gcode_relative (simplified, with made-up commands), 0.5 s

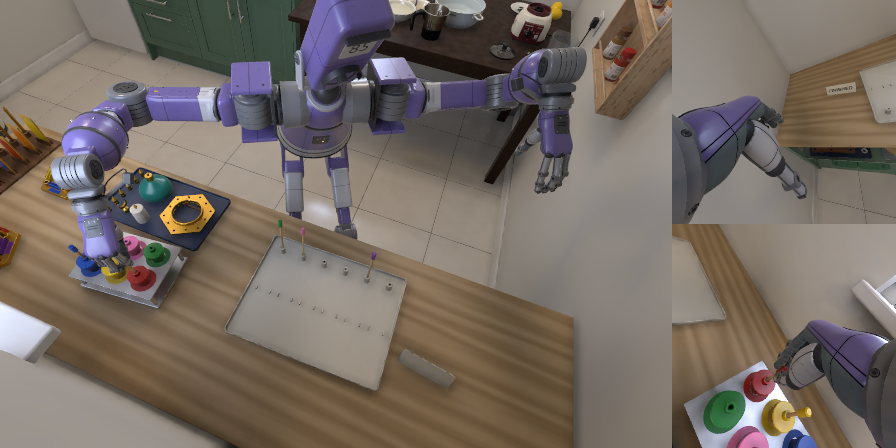R 438 -518 181, 0 0 -100, 100 10 0, 4, tips 16 36 125, 24 55 126, 7 57 125, -10 41 62. L 413 440 354, 0 0 -100, -100 0 0, 96, tips 15 12 123, 21 -106 124, 4 -106 125, -13 -107 122. Base. Camera 904 -128 944, -55 13 -83, 15 99 5

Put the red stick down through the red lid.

T1 G91 G1 X0.0 Y-0.1 Z-6.5 A0.0 B0.0 C0.0 S0.0
